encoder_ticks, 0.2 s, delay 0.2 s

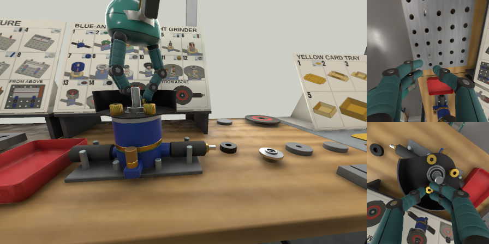R joints 123 35 -74 92 101 -93 -37, 458 43 132, -1 0 -100, -51 86 0, 6, tips 0 -12 145, 12 11 146, -12 11 146. L joints 114 118 -75 113 -69 98 14, 372 452 195, 0 0 -100, 98 -17 0, 19, tips 0 19 145, 12 -18 146, -12 -18 147. Torso joints 395. Base. Head -6 16. Camera 190 -10 149, 96 -10 -27, -11 -99 0
3444,2445,1211,3090,3200,989,1630,6,0,-12,145,12,11,146,-12,11,146,3349,3388,1200,3336,1263,3168,2203,19,0,19,145,12,-18,146,-12,-18,147,395,0,0,2048,1978,2228

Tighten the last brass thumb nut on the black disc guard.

3463,2453,1184,3103,3216,1011,2115,5,0,-12,146,12,11,146,-12,11,147,3351,3389,1202,3336,1263,3170,2203,19,0,20,145,12,-19,146,-12,-18,147,395,0,0,2048,1978,2228
